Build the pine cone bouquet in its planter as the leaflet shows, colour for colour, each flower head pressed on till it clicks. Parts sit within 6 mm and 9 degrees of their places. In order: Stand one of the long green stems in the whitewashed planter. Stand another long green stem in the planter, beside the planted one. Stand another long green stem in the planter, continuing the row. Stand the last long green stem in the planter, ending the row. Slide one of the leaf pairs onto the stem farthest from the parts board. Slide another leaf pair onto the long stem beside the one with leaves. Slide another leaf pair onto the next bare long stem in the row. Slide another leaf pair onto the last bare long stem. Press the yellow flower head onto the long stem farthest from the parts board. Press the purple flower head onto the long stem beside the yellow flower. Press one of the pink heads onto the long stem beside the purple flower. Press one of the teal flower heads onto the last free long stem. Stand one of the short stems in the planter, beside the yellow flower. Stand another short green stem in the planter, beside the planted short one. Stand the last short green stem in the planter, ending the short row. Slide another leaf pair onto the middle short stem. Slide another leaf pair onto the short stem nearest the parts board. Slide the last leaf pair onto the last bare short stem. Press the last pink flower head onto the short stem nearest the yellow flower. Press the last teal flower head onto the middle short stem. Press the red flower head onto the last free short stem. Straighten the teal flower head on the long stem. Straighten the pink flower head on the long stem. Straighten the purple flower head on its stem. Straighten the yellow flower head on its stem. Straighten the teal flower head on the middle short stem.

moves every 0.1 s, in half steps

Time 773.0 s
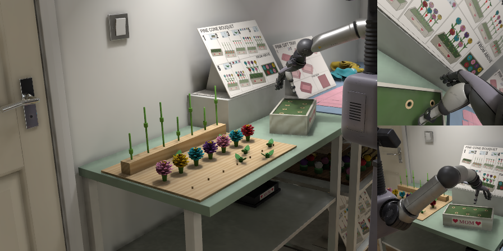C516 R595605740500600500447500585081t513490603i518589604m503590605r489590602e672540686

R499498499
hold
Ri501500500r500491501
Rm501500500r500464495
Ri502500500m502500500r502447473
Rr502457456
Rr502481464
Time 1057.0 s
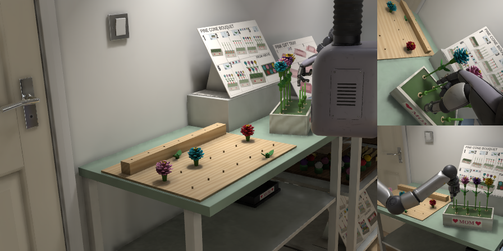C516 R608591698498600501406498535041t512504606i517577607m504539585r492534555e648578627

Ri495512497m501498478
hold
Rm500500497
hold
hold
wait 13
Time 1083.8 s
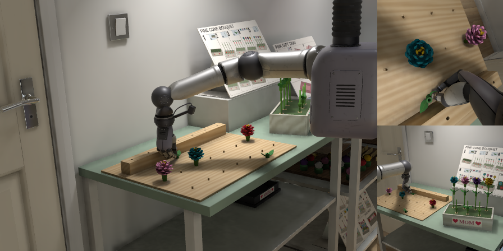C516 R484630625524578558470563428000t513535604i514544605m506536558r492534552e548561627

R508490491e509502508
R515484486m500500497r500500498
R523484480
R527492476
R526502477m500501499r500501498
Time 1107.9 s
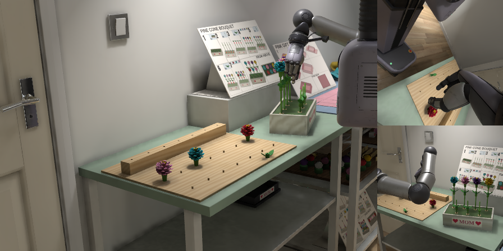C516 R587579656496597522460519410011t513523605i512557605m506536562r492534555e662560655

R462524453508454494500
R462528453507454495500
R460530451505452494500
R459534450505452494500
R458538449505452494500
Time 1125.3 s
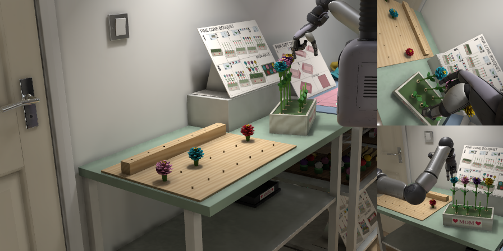C516 R603563692516599499408515536042t513502605i513576606m505537562r492534555e667558651

R442458373500504503500
R436462373501504501500
R432468375501504501500
R428474374502504504500
R425480377502504504500
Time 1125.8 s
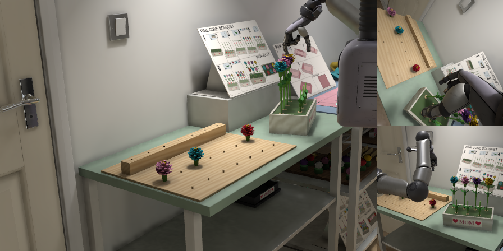C516 R590556666514599501409513539042t513502605i513576606m505537562r492534555e664556654

R422484377502506504500
R418490381503506503500
R414494383503506503500
R412502386503506503500
R410506387502506504500
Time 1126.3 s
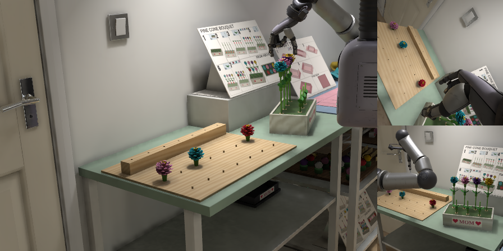C516 R575554644512599503410510543042t513502605i513576606m505537562r492534555e644551664

R406510389502506504500e354458528
R403514392503506503500e352448512
R402518396504506504500e357442495
R401524398504506504500e369432479
R400530402504506504500e379428467
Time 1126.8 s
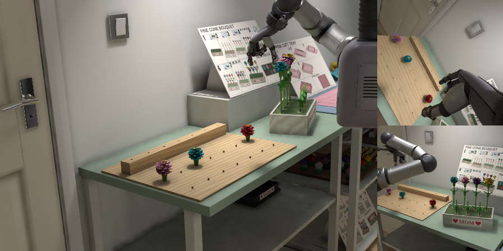C516 R553558620511599505412507547042t513502605i513576606m505537562r492534555e614540666

R399534406504506504500e390420452
R396538412504506504500e396422442
R392542417503506505500e396440434
R391548421502506504500e393464431
R391552424502504504500e391486427
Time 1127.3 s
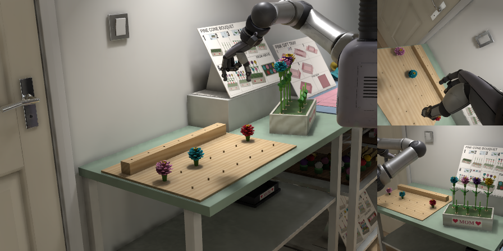C516 R532567603509599508414504552042t513502605i513576606m505537562r492534555e590526654

R390556428503504503500e394502427
R390560431e399514423
R389564435502504504500e406526422
R389568438
R389570444502504504500
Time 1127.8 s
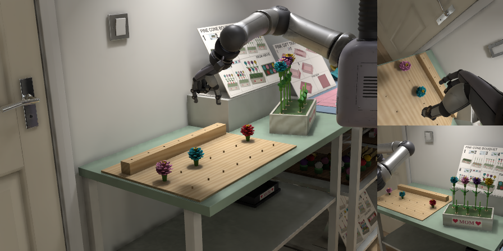C516 R509579589508599509416502554042t513502605i513576606m505537562r492534555e570528637

R390574449
R391578454
R392582459500502503500e442564415
R395586465e449572414
R399592472500502503500e458578414
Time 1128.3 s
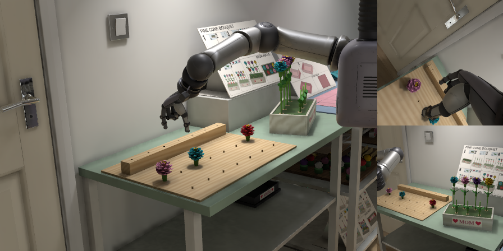C516 R486596580507599510417500556042t513502605i513576606m505537562r492534555e556538618

R414594482e467574420
R433590494e476568433
R459580504500500503500e486556458
R482564511e495544488
R498544511
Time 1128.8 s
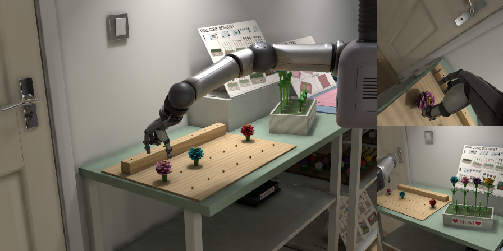C516 R475613579506599511417499556042t513502605i513576606m505537562r492534555e552551606

hold
R504510504500500500500
hold
hold
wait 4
R503496500
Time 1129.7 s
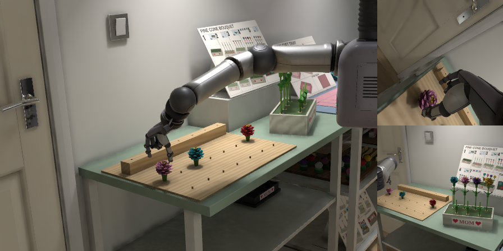C516 R476615579506599511417499556042t513502605i513576606m505537562r492534555e552553607

hold
hold
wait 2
Rt500499500i501502500m500500504
Rt500495500i503507500m499503519
Rt500491499i505510499m499522536
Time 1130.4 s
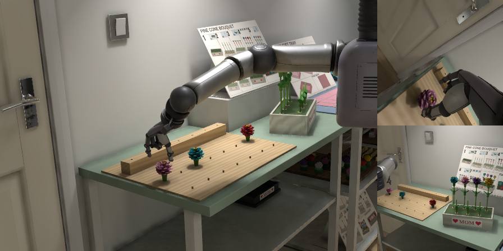C516 R476615580506599511417499556045t513500605i514579606m505536569r492534555e552553607

Rt500490499i506509499m499544537
Ri504506499m501547522
Rt500496499m501530505
Rm501515500
hold
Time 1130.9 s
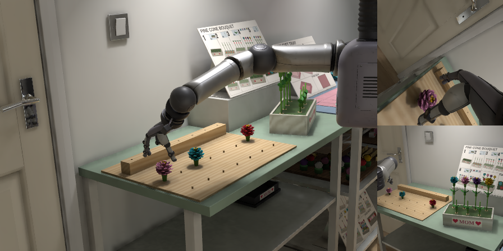C516 R476615580506599511417499556081t513490603i520589604m505586605r492534555e552553607

R501502501t500504501i500496501m500495500
R507518507i500495501m500496500
R514536515t500506501i500494501m500496500
R515546516i500498500
R514542515t500513502i500496501m500494500r500500499
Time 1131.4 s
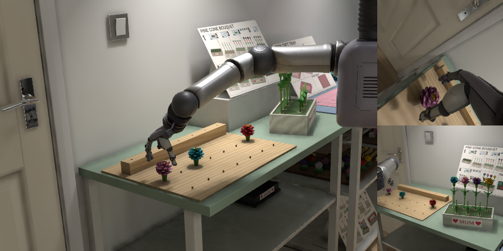C516 R477619581506599511417499556075t513496605i519582606m505584606r492534555e552555609

R508528509t500502500i500498500m500497500r500501500
Rt500511501i500495501m500495500r500500499
Rt501524499i500488501m500489500r500500498
Rt500501500i500501500m500498500r500499500
Rt499489499i500504499m500504500r500500501
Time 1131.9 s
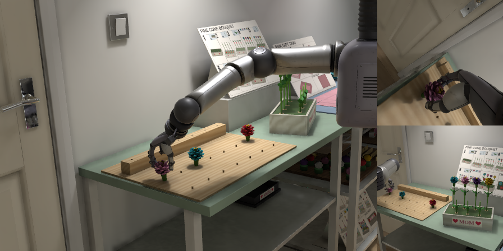C516 R478623583506599511417499556048t513514606i520575607m505574606r492534554e552556610

Rt499482498i500507498
Rt500491499i500503499
hold
hold
Ri500499500
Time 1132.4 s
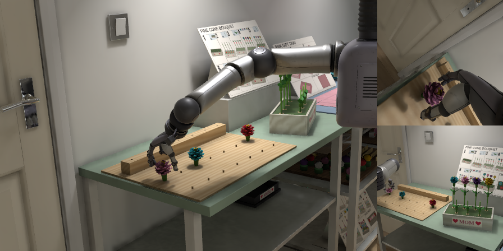C516 R478623583506599511417499556071t513498605i520581605m505580606r492534555e552556610

hold
hold
hold
hold
hold
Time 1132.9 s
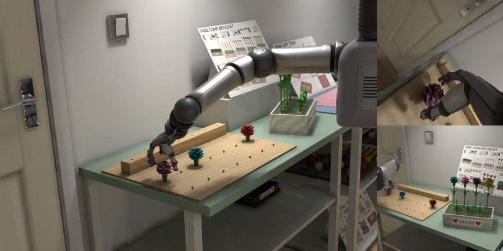C516 R478623583506599511417499556070t513498605i519580605m505580606r492534555e552556610

hold
hold
hold
hold
Rt500506500i500493500m500493500
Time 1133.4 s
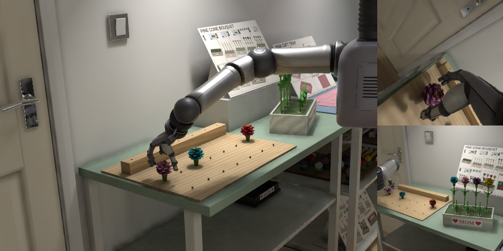C516 R478623583506599511417499556070t513498605i519580605m505580606r492534555e552556610

Rt500511500i500488500m500489500
Ri500488500m500488500
Rt500509500i500489500m500488500
Rt500510500i500495500m500495500
Rt500497500i500501500m500497500
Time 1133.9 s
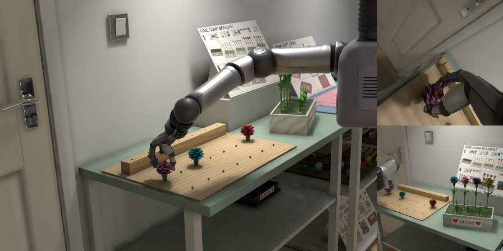C516 R478623583506599511417499556047t513508605i520567606m505566606r492534555e552556610

Rt500503500i500499500m500498499
Rt500507499i500496499m500496498r500500498
Rt501513499i500494499m500495498
Rt501511499r500500497
Rt500512499i499494500m500494499
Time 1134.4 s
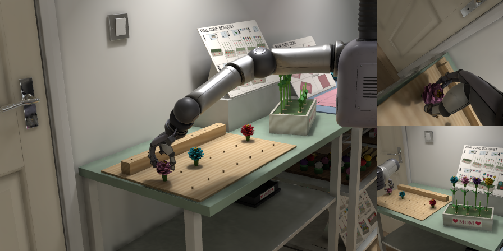C516 R478623583506599511417499556045t513508605i520566605m505565605r492534553e552556610

Rr500500498
Rr500500498
Rr500500498
hold
Rt501512499r500500498
Rt501514499i499492499m500493499
Rt502526495i499486498m500487497r500501499
Rt503537489i498481495m500482494r500501499
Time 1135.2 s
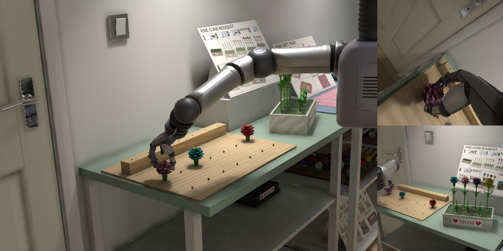C516 R478623583506599511417499556044t513509605i520566606m505565605r492534549e552556610

Rt503537489
Rt503538488i498479495m500481494r500501499
hold
Rr500501499
hold
Rt503535490i498480496
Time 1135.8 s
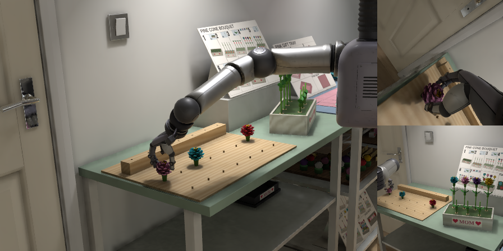C516 R478623583506599511417499556043t513510605i521566605m505565605r492536547e552556610

R501494499t502533491i498481496m500482495
R501482499t502532492i498482496m500483495
R506462505t502530492i497483496m500484495
R518436519t502529493i497484496m499485495e511458539
R535418536t502528494i498485497m499485496e522446568
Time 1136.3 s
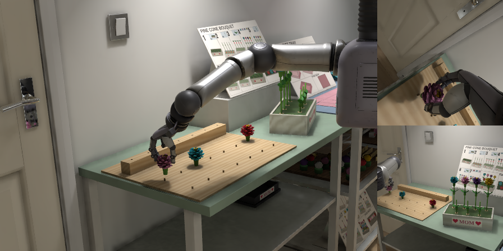C516 R479617584506599511417499556043t513509604i520565605m505564605r492536547e553553612

R554412559500498500500t502530493i498484497e535436593
R571416577t503533492i498483496m500484495e550438609
R581426589e565444617
R586434593t502533491i498482496
R590440594500498500500t502534491m501483495
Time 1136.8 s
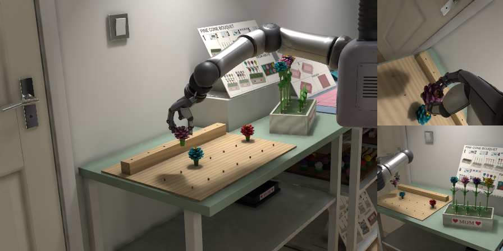C516 R494601601505599511417499555043t513509604i520565605m504564606r492536547e563541633

R593444594
R594448595500498497500e602474596
R594450595500498497500e608484589
R594450595500498497500t502533491e616494583
R596450594
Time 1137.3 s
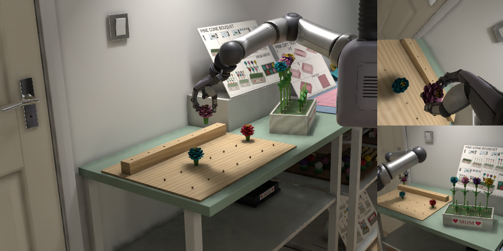C516 R513590621505599510416499554043t513509604i520565605m506564606r492536547e584535653

R596450594501498499500
R596452591501496499500
R596452591
R596452591500496497500
R596452591500496497500
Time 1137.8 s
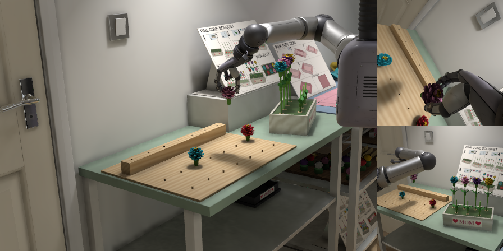C516 R530581639505599511414499552043t513509604i520565605m506564606r492536547e611538665

R596452591
R596452591499496499500
R596452591500496500500
R597452590501496499500
R597454590501496499500
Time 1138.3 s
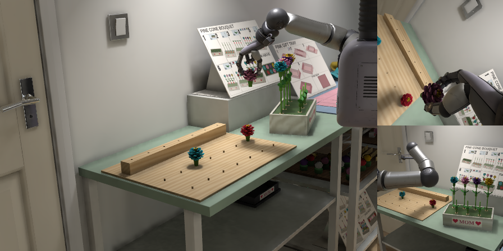C516 R552570661505599511413499549043t513509604i520565605m506564606r492536547e636551666

R597454590500496497500
R597454590500496497500
R597454590500496497500t502532492m499484495e548544479
R597456590501496499500
R598456591501496499500
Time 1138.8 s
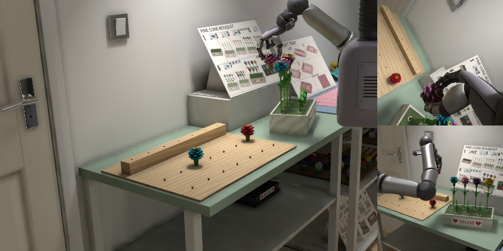C516 R572561680505599511411500546043t513509604i520565605m505564606r492536547e648563662

R598458591501496499500
R598458591501496499500
R597462592
R597464592500496497500
R596470594
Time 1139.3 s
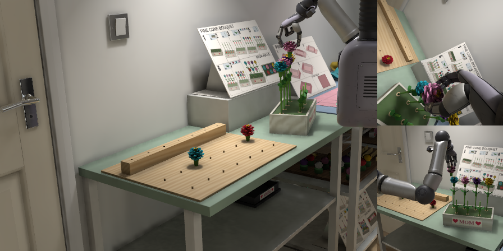C516 R591554698505599511410500544043t513509604i520565605m505564606r492536547e651566660

R597476595
R596486597501498499500
R593498600
R585520597501498499500
R570548595
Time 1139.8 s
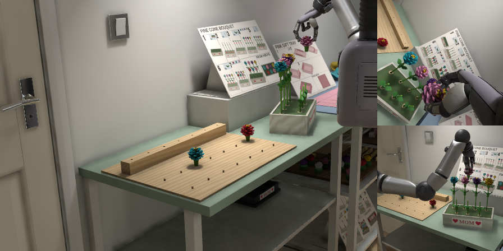C516 R612553721505599510409501542043t513509604i520565605m505564606r492536547e650562661

R551578584
R525602568
R505610548501500499500
R489606530
R482588517
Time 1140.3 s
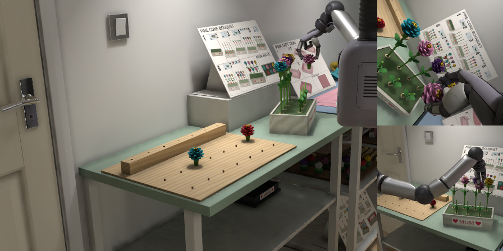C516 R616571733506599510409501541043t513509604i520565605m505564606r492536547e652566660

R482566508
R487544502
R492522500
hold
Rt501533491m500484494
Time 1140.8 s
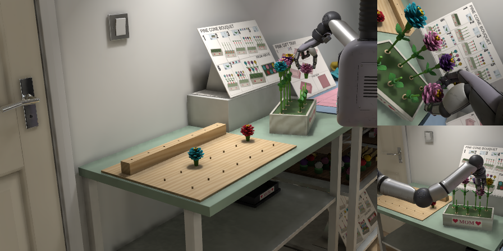C516 R614581734506599510409501541043t513509604i520565605m505564606r492536547e653569659

hold
hold
hold
hold
R497498497t502534491m501483494
Rt502528494i498485497m501487496
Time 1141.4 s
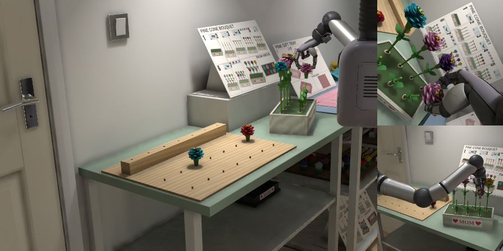C516 R614581734506599510409501541043t513509604i520565605m505564605r492536547e653569659

Rt501525496i498487498m501488497
R497498497
Rt501525495
Rt502527494i498486497m500487496
Rt502528494i498485497
Rt502529494m499486496
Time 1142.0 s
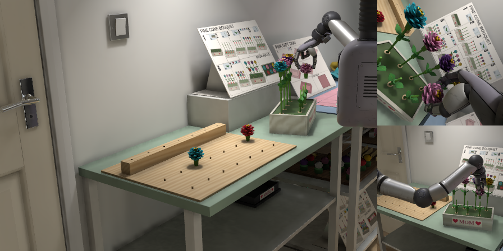C516 R614581734506599510409501541043t513509605i520565605m506564606r492536547e653569659

hold
hold
hold
R499508499504498498500
R497518500505498497500e501514496
R497524500
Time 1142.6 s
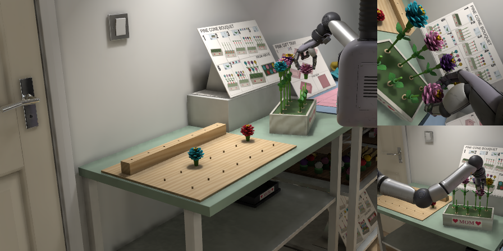C516 R614582734506599512409501541043t513509605i520565605m505564606r492536547e654570658

R496518499504500498500
R496512499
R499508499
R499508501
R499506501
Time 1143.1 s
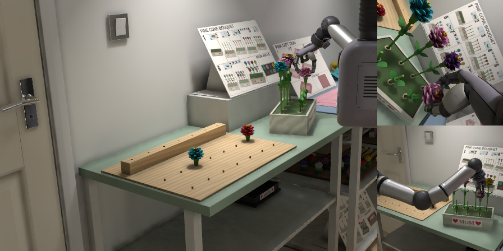C516 R613585734507599514409501541043t513509605i520565605m505564606r492536547e654572657

R497506500
R499508499t503531493i498484497m500485495
R500510497t504534491i498482496m500484494
R500510497t504537489i498480495m500482493
Rt504539488
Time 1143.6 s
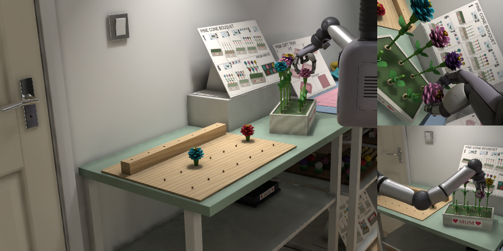C516 R613585734507599514409500541043t513509605i520565605m505564605r492536547e654572657

R500510500m500482494
Ri497480495
hold
Rt504537489
Rt503535490i498481495m500483494
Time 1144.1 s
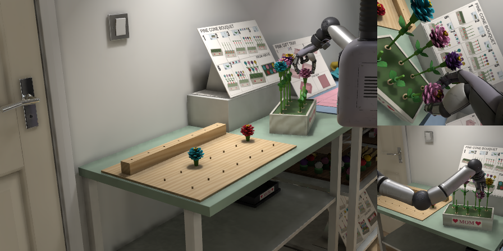C516 R613586734507599514409500541043t513509605i520565605m505564605r492536547e654572657

hold
Rt503534491i498482496m500484495
hold
hold
Rt503536491
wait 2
R500502500
R500492500
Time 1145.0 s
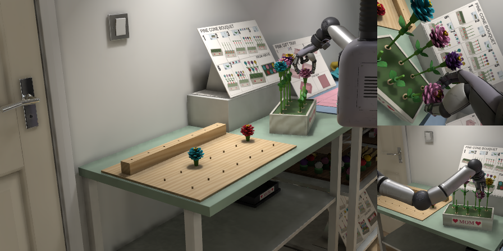C516 R613586734507599514409500541043t513509604i520565605m505563605r492536547e654572657

R499484501
R497478503
R496476502
R497480500t503534491
R499488499
